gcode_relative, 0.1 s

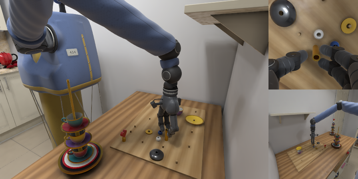R 785 -71 70, 1 1 -100, -70 71 0, 21, tips 0 -22 176, 15 22 178, -15 21 178. Base. Camera 954 -622 475, -50 79 -35, 85 53 -1

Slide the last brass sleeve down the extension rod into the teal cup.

G91 G1 X0.0 Y0.0 Z0.0 A0.0 B0.0 C0.0 S13.5
M100 (index) 0.0 -1.2 0.0
M100 (middle) 0.0 -1.5 0.0
